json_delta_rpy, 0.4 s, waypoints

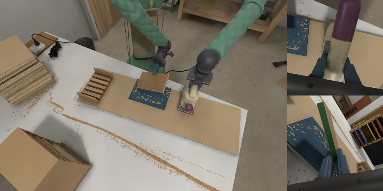R 722 22 913, 86 -40 -31, 10 -47 88, 11. L 891 215 987, 0 0 -100, 42 91 0, 34. Base. Camera 1306 -76 1669, -49 1 -87, 8 100 -3

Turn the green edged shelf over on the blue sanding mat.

{"right": {"position": {"x": -2.1, "y": 0.0, "z": -43.0}, "rotation": {"roll": -18.7, "pitch": 9.6, "yaw": 5.6}, "grip": 0.00}, "left": {"position": {"x": -0.1, "y": -0.2, "z": 5.4}, "rotation": {"roll": 0.0, "pitch": -0.1, "yaw": -0.1}, "grip": 0.22}}
